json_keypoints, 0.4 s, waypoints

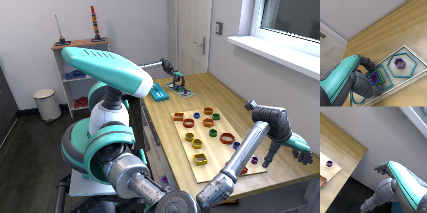R 591 -349 194, 0 0 -100, 100 -1 0, 96, tips 15 -12 123, 21 106 124, 4 106 125, -13 107 122, -28 104 102. L 583 626 29, -1 -2 -100, -95 -30 1, 44, tips 15 -17 125, 23 -77 126, 6 -76 125, -10 -40 64, -21 -39 58. Base. Camera 115 -746 696, 20 84 -50, 97 -25 -5
{"right": {"points": [591.4, -349.5, 313.7, 533.4, -348.8, 193.7, 649.4, -349.6, 193.7], "thumb": [14.9, -12.0, 123.1], "index": [21.1, 105.6, 124.2], "middle": [3.9, 106.3, 125.3], "ring": [-12.5, 106.7, 121.6], "little": [-28.1, 104.4, 102.2]}, "left": {"points": [583.7, 629.1, 148.7, 552.1, 616.9, 29.2, 613.5, 636.0, 28.2], "thumb": [15.0, -17.3, 124.8], "index": [23.5, -77.2, 125.8], "middle": [6.5, -76.0, 125.4], "ring": [-9.6, -40.2, 64.0], "little": [-20.8, -39.0, 57.6]}, "base": [0.0, 0.0, 0.000]}

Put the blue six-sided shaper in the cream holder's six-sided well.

{"right": {"points": [591.3, -349.8, 313.7, 533.3, -349.0, 193.7, 649.3, -349.9, 193.7]}, "left": {"points": [581.2, 608.3, 183.6, 551.3, 596.8, 63.9, 610.8, 614.3, 63.4], "thumb": [14.9, -19.1, 124.3], "index": [23.5, -75.9, 125.3], "middle": [6.5, -75.6, 124.9], "ring": [-9.6, -40.2, 65.5], "little": [-20.9, -39.0, 59.7]}}
